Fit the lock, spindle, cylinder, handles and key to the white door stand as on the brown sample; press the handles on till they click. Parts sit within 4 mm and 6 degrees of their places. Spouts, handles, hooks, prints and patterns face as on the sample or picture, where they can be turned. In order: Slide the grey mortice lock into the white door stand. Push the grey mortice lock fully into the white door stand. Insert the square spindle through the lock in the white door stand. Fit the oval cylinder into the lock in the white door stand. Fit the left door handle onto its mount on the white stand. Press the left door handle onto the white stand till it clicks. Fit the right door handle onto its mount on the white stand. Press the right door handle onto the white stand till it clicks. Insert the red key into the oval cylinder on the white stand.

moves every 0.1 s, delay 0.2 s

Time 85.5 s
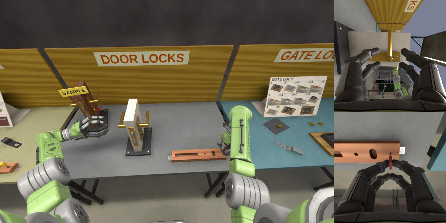C545 R582662338498599485600503509000t518494645i518509646m482504646r482495646e560610274 L416633359592500539500400500046t519531647i518469647m482469646r482530646e409606283 E497545

R486495512509489511500
R482497515510488512500
R479500515509489513500
R476501515509489513500
R474503514510489512500
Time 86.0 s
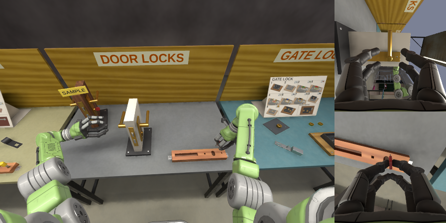C545 R574658344481598498594519529000t518494645i518509646m482504646r482495646e561609274 L416632359592500539500400500046t519531647i518469647m482469646r482530646e409605283 E497545

R473504512510489512500
R472505511510489513500
R471504510510490513500
R469504509510490512500e498512500
R468503508510490512500
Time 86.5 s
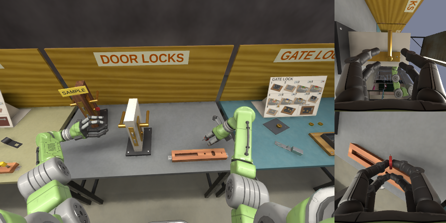C545 R559660352459591508580532551000t518494645i518509646m482504646r482495646e561613275 L416632359592500539500400500046t519531647i518469647m482469646r482530646e409606283 E497545

R468501507510489513500
R468500506510489513500
R468501506510490512500
R468499505510490512500
R467498504510490513500
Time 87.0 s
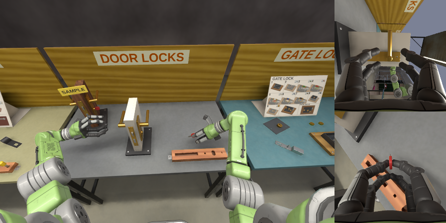C545 R541660357438577513560536571000t518494645i518509646m482504646r482495646e560616275 L416631359592500539500400500046t519531647i518469647m482469646r482530646e409605283 E497545

R467498503510490513500
R466498502510490512500
R466497502511490512500
R465496501511490512500
R465496500511490512500
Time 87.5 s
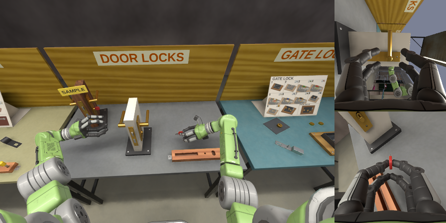C545 R523658359420559512537533587000t518494645i518509646m482504646r482495646e557620276 L416631359592500539500400500046t519531647i518469647m482469646r482530646e409605283 E497545

R464496500511490512500
R463497500511490513500
R463496499511490513500
R463496499511491512500
R462496498511491511500
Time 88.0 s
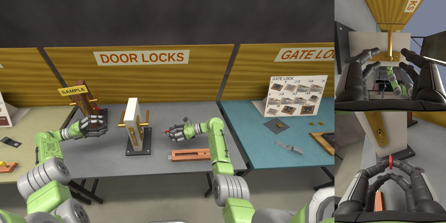C545 R503655360408538505514520597000t518494645i518509646m482504646r482495646e554623279 L416631359592500539500400500046t519531647i518469647m482469646r482530646e409605283 E497545

R463497498511491511500
R468499498509493510500
R476500498507495508500
R487500498504497505500
hold
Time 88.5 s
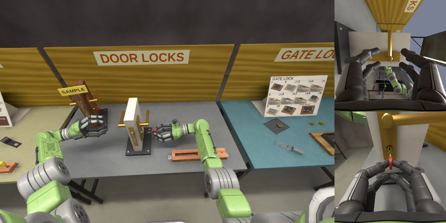C545 R484653359402520496496503600000t518494645i518509646m482504646r482495646e549624286 L416631359592500539500400500046t519531647i518469647m482469646r482530646e409605283 E497545

hold
hold
hold
R496499499501501500500
R493499499501502501500
R492499499
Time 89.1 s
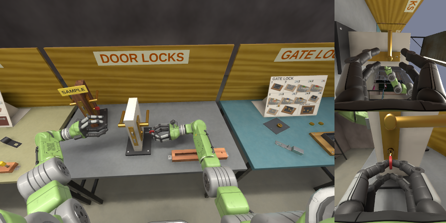C545 R482653359402517495495500600000t518494645i518509646m482504646r482495646e548625287 L416631359592500539500400500046t519531647i518469647m482469646r482530646e409605283 E497545

R493499499
R492500499
R491500498
R490500498
R488500498
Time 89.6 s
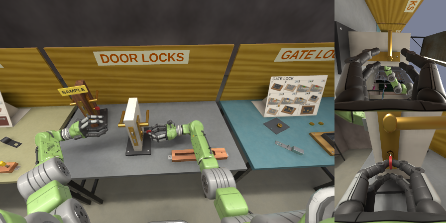C545 R477653358401516496496500600000t518494645i518509646m482504646r482495646e546625286 L416631359592500539500400500046t519531647i518469647m482469646r482530646e409605283 E497545

R487500498
R487500498
R491500499
hold
hold
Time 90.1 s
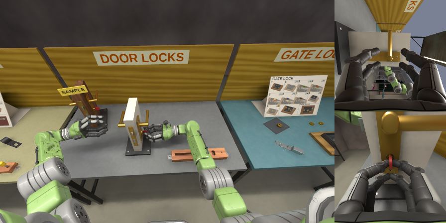C545 R472653358401516496496500600000t518494645i518509645m482504646r482495646e544625286 L416631359592500539500400500046t519531647i518469647m482469646r482530646e409605283 E497545

hold
R499500499t500516492i500475487m500473484r500526485
R501500499t500506498i500491497m500490496r500510496
Rt500499500i500501500m500501500r500499500
hold
Rt500499499i500501499m500501499r500499499
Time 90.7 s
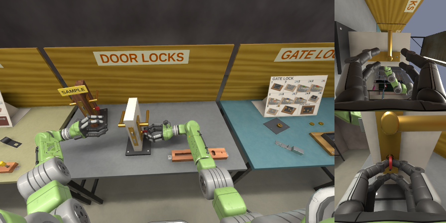C545 R472653358401516496496500600001t518493646i518510646m482505647r482494647e544625286 L416631359592500539500400500046t519531647i518469647m482469646r482530646e409605283 E497545

Rt500498499i500502499m500502499r500498499
Rt500494500i500505500m500506500r500493500
R503500499t500487501i500512501m500514500r500487500
R515500499t500490501i500509501
R530500500i500505501
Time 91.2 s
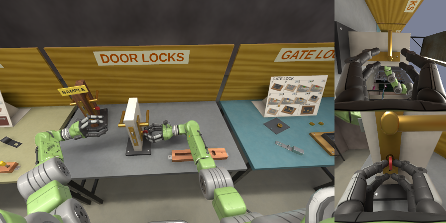C545 R472653358401516496496500600011t518487645i518515646m482510647r482489646e544625286 L416631359592500539500400500046t519531647i518469647m482469646r482530646e409605283 E497545

R540500501
R543499502i500499500
R540500502i500499500
R532500501
R518499500
